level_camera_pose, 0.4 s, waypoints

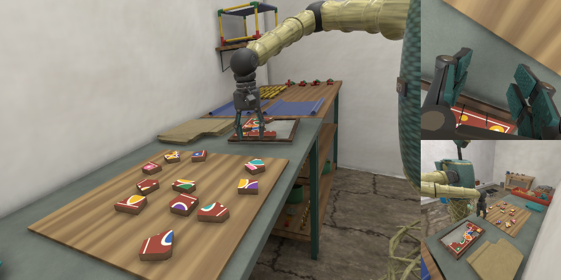R 100 268 837, 1 100 1, -97 0 26, 59. Base. Camera 344, -4 31 95, 99 13 0
R525567459501600501403500526059 B500500500

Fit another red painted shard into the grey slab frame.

R518567421500600500402500520059
